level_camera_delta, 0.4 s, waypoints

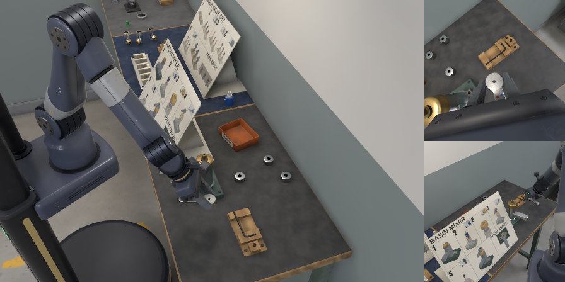R -14 874 678, 53 85 -4, -6 0 -100, 39. Base. Camera 1870, 0 69 72, 100 1 0

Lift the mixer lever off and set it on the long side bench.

R501541489500502500490 B500500500
